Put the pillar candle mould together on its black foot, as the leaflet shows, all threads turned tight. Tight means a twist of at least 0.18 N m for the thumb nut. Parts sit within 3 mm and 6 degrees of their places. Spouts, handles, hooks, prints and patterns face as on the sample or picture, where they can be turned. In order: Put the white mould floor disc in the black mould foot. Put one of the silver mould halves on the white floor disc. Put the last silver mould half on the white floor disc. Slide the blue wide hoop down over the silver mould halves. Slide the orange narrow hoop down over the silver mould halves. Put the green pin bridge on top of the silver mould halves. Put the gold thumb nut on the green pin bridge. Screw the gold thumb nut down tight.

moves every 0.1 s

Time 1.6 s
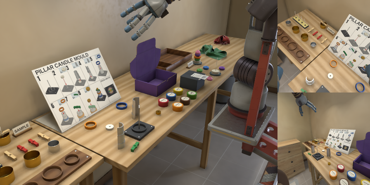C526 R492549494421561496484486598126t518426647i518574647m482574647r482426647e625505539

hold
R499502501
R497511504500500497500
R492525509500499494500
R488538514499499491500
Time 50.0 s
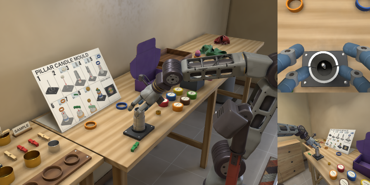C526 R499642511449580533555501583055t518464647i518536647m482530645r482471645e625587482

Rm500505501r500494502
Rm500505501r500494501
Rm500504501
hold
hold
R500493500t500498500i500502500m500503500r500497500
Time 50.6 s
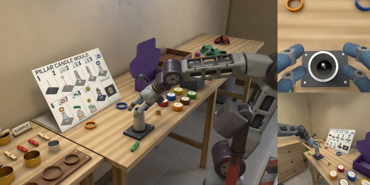C526 R499642511449580533555501583055t518464647i518536647m482535647r482465646e625587482

R499486503t500494500i500506500m500506500r500494501
R494479513t500491500i500509500m500509500r500491501
R489478526501499500500r500493500
R484490538501498500500
R481506546501498501500
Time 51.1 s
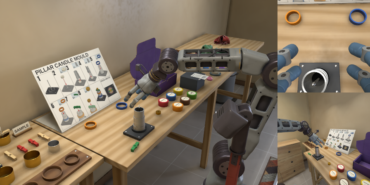C526 R496634518449580532554501584072t518456647i518544647m482544647r482456647e619585479

R480515550501498501500
R480517550501498501500
R479518550501498501500
R479518549501498501500
R480517549
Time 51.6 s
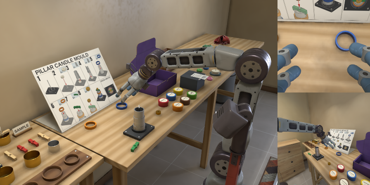C526 R484642544447579530551501586073t518455647i518545647m482545647r482455646e598582482

R480518548501499500500
R482520544501498500500
R484521537
R490519523
R496516510
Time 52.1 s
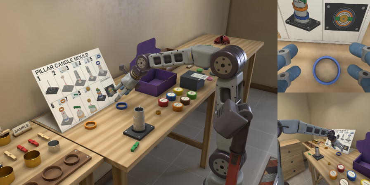C526 R473653567446579529548500588073t518455647i518545647m482545647r482455646e582583494

R500509502
hold
hold
hold
R500506499
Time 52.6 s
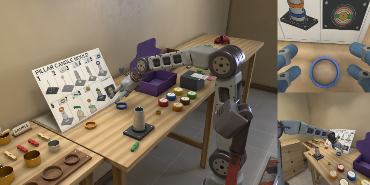C526 R473655568446579530548500588074t518455647i518545647m482545647r482455646e581583494

R501512499
R501518499
R501521499
R500518499
R500511499
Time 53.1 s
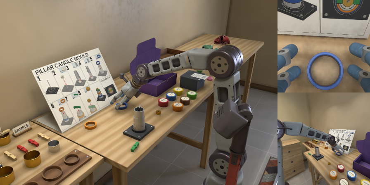C526 R474664567446578530548500588074t518455647i518545647m482545647r482455646e579584495

R500505500
hold
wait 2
Rt500503500i500497500m500496500r500504500
Rt500507500i500493500m500495500r500507500
Rt500505500i500495500r500505500
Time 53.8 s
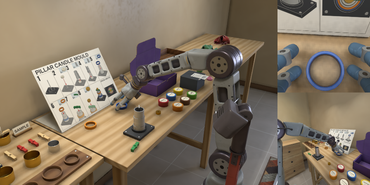C526 R474665567446578530548500588068t518458647i518542647m482543646r482458646e579584496

Rt500505500i500495500m500495500r500505500
Rt500505500i500495500m500495500r500505500
Rm500495500r500505500
Rm500495500r500504500
Rm500498500r500502500
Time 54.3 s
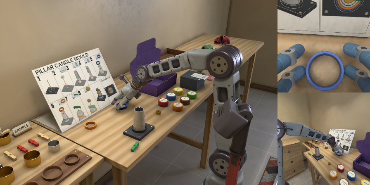C526 R474665567446578530548500588054t518465647i518535647m482538646r482464646e579584496

Rt500506499i500492499m500492499r500508499
Rt500511498i500485497m500485498r500515498
Rt500499500i500501500m500496500r500501500
Ri500506501
Rm500497501
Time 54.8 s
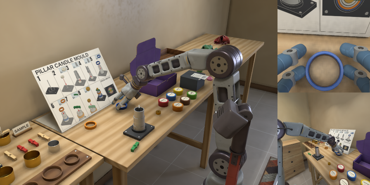C526 R474665567446578530548500588047t518468646i518531646m482536646r482465646e579584496

hold
R500498500m500496500
R500492499m500496500r500502500
R502482494500499501500r500503500
R505473486m500496500
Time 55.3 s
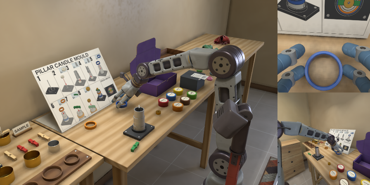C526 R475660565445578529548500588053t518466647i518534647m482535647r482463647e581583494

R510468475500498501500r500504500
R514470465500497500500
R517473459500497500500m500496499r500505500
R517475457499496500500
R517475457499496500500
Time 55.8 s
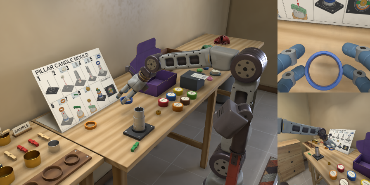C526 R483645546443578526543501590053t518466647i518534647m482535647r482464647e597582483

R517474458499497500500m500495499r500505499
R517474457500497500500r500506499
R517474457500496500500
R516475457499496500500
R516475458499497500500r500506499
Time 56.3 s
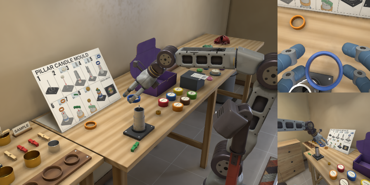C526 R493631523441578523537501593053t518466647i518534647m482535647r482464647e616585476

R515486461
R513503467499498500500m500494499
R509515477r500506499
R505517489r500507499
R501512497
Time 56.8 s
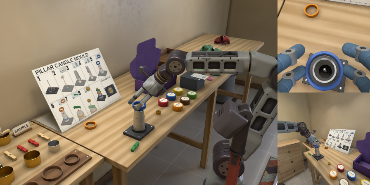C526 R498634511441578521536502593053t518466647i518534647m482536647r482465647e627588477

R500506500500500499500
Rm500493499
hold
hold
R499504500501500501500
R499509499r500508499
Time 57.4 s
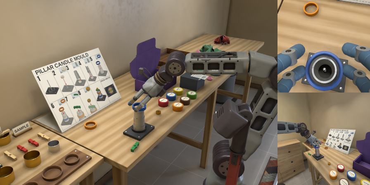C526 R498636511441578522536501593053t518466647i518534647m482535647r482465647e627588477

R500517499m500492499
R501522500
R500520500
R500514500
R500510500
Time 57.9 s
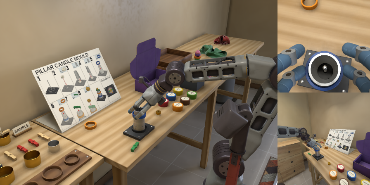C526 R498645511441577522536501593053t518466647i518534647m482535647r482465647e627588478

R500508500
Rm500491499r500508499
hold
hold
Rt500496500i500504500m500495499r500505499
Rt500495500i500505500m500497499r500503499
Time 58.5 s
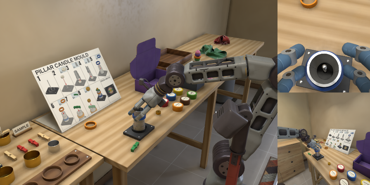C526 R498647511441577522536501593053t518466647i518534647m482535647r482465647e627588478

Rm500498499r500502499
Rr500501500
Rt500499500m500498500r500501500
Rm500499500r500499500
hold
Rm500500501r500499500
Rr500498500
R500499500m500501500
